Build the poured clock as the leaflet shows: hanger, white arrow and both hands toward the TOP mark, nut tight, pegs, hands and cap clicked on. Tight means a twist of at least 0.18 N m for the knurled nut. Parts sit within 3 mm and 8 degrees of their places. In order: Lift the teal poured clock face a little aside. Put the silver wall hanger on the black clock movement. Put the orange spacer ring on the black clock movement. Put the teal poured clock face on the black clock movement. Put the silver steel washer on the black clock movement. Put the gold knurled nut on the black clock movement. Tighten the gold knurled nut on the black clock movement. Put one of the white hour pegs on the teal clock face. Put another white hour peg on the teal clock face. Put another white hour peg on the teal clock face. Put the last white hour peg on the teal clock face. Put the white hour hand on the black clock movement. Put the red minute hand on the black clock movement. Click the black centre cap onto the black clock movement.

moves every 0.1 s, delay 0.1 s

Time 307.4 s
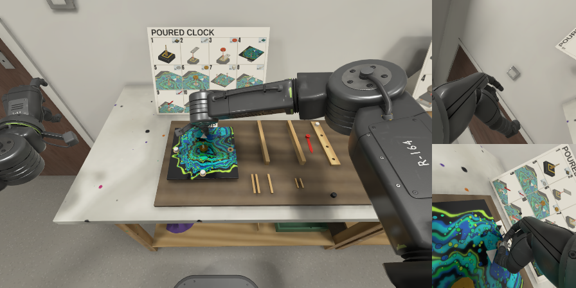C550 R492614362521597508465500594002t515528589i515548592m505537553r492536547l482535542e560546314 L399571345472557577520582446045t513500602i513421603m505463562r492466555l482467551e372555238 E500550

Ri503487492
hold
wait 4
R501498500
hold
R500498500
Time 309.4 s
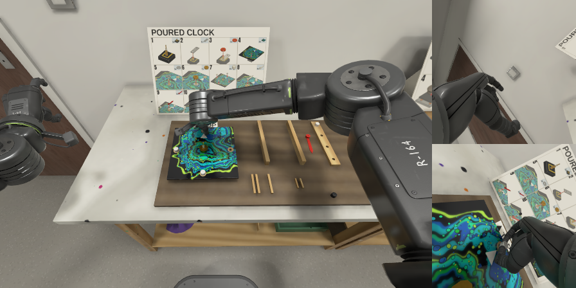C550 R492614363521597508465500594002t515528589i515548592m505537553r492536547l482535542e559546314 L399571345472557577520582446045t513500602i513421603m505463562r492466555l482467551e372555238 E500550

Rt500510496i503487491
R501503499
hold
hold
Rt501511496i502489494
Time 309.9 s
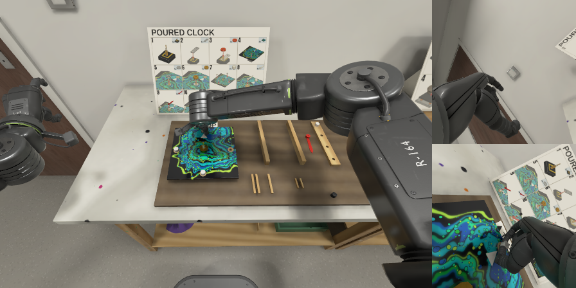C550 R492614363521597508465500594002t515528589i515548591m505537553r492536547l482535542e559547314 L399571345472557577520582446045t513500602i513421603m505463562r492466555l482467551e373555238 E500550

hold
hold
hold
hold
R502500499t504510495
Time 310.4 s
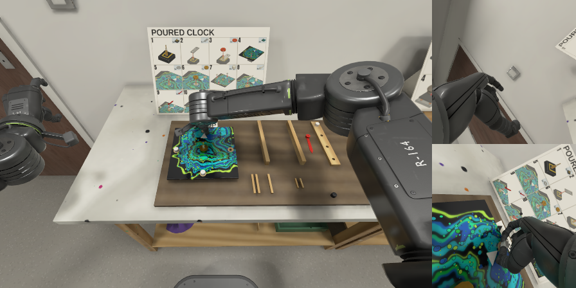C550 R492614363521597508465500594001t513529589i519548591m505537553r492536547l482535542e559547314 L399571345472557577520582446045t513500602i513421603m505463562r492466555l482467551e373555238 E500550

hold
R503500500
hold
R503502499
hold
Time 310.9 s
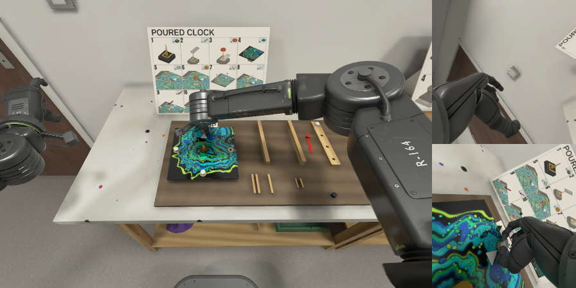C550 R492614363521597508465500594001t514529589i519548591m505537553r492536547l482535542e560546314 L400571345472557577520582446045t513500602i513421603m505463562r492466555l482467551e373555238 E500550

R502503499
R501499499t504510496i498488494
R502499499
hold
R502500499
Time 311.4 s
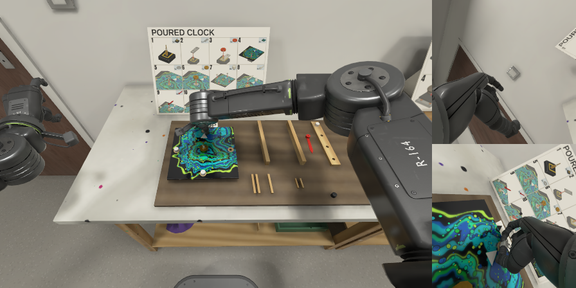C550 R492614363521597508465500594001t514529589i519548592m505537553r492536547l482535542e560547314 L400571345472557577520582446045t513500602i513421603m505463562r492466555l482467551e373555238 E500550

hold
hold
Rt505511495
R502500498
R503499498
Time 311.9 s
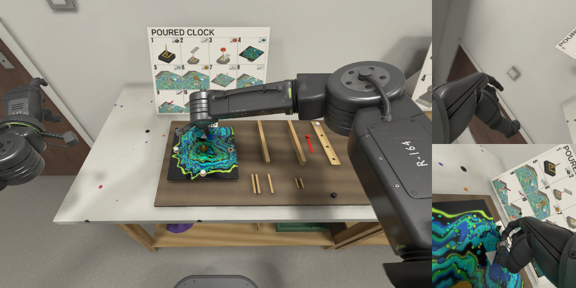C550 R492614363521597508465500594001t515529589i519548592m505537553r492536547l482535542e560546314 L400571345472557577520582446045t513500602i513421603m505463562r492466555l482467551e373555238 E500550

Ri499487492
R503500497
hold
R503502497i502489494
R502499498
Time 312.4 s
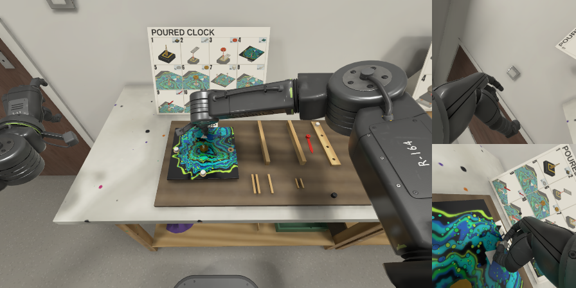C550 R492614363521597508465500594001t519529589i515548592m505537553r492536547l482535542e560546314 L400571345472557577520582446045t513500602i513421603m505463562r492466555l482467551e373555238 E500550

Rt499510496
hold
hold
hold
hold
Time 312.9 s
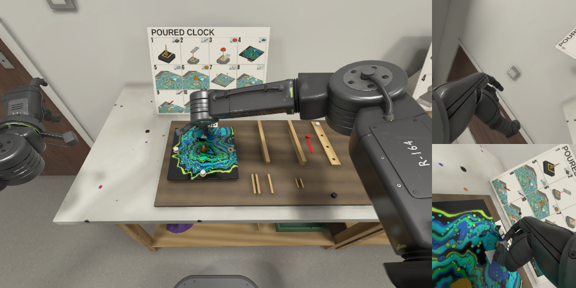C550 R492613363521597508465500594001t519530589i515549592m505537553r492536547l482535542e560546314 L400571345472557577520582446045t513500602i513421603m505463562r492466555l482467551e373555237 E500550

hold
hold
R501500498
R500501499
Rt498509495
R501502499
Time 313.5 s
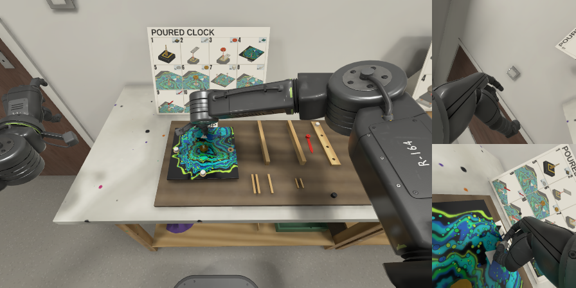C550 R492613363521597508465500594001t519530589i515549592m505537553r492536547l482535542e560546314 L400571345472557577520582446045t513500602i513421603m505463562r492466555l482467551e373555238 E500550

hold
R501502499i503487493
hold
hold
R502501498
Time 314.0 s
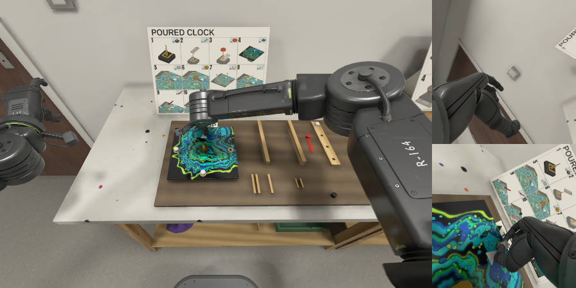C550 R492614363521597508465500594001t518530589i515549592m505537553r492536547l482535542e560547314 L400571345472557577520582446045t513500602i513421603m505463562r492466555l482467551e373555238 E500550

hold
hold
R502499499t498508497i502488493
R502496499t498507498i502489494
R502493499t498506498i501490494
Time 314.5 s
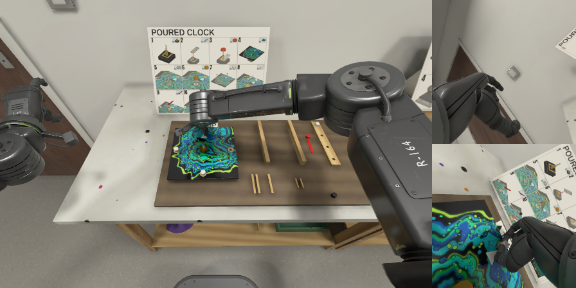C550 R492614363521597508465500594001t517530589i518549592m505537553r492536547l482535542e560547314 L400571345472557577520582446045t513500602i513421603m505463562r492466555l482467551e373555238 E500550

R502489498
R503481498i502491495
R507474498t500504498i501494497
R526477496t500502499i501496498r500500501l500499501
R546486493m500500502e544486491
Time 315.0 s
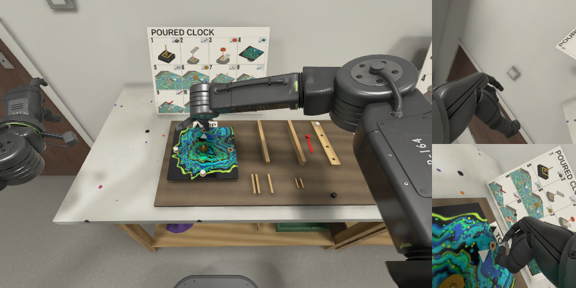C550 R493607362521597508465500594002t515528590i515549592m505537553r492536547l482535542e561544313 L399571345472557577520582446045t513500602i513421603m505463562r492466555l482467551e373555238 E500550

R564495491r500499502l500499502e558490486
R572500489t501505499i501495498e563494481
R574502489t501505498l501500500e564496476
R574503488t501506498i501494497m500500499r500501499e562500472
R574503488t500507497i501493496e561502467
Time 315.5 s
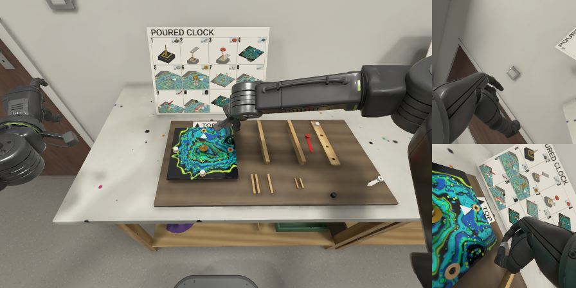C550 R519606359521597509465499593003t515528590i516549592m505537555r492535549l482534544e583540308 L399571345472557577520582446045t513500602i513421603m505463562r492466555l482467551e372555238 E500550

R575503488l500501499e559502462
R575503489e556503458
R575504489t501507497m500501499r499500499e552504455
R574504489e547505453
R574503488e542505451
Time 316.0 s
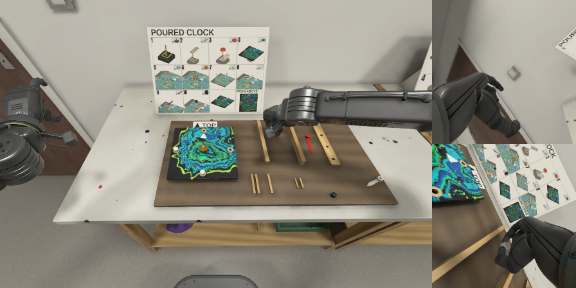C550 R549607355521597508464500593002t515528590i515548592m505538553r491536547l482535543e607541292 L399571345472557577520582446045t513500602i513421603m505463562r492466555l482467551e372555238 E500550

R574503488
R574503488
R574503489
R571504489
R560509491
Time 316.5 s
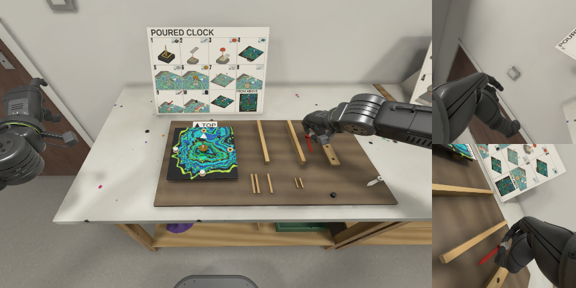C550 R579609351521598508464500593003t515528590i515548592m505538553r491536547l482535543e623545271 L399571345472557577520582446045t513500602i513421603m505463562r492466555l482467551e372555238 E500550

R545516492
R527520495
R513521498
R505515499t500506497i501494497
R501508499t500504498i501496498
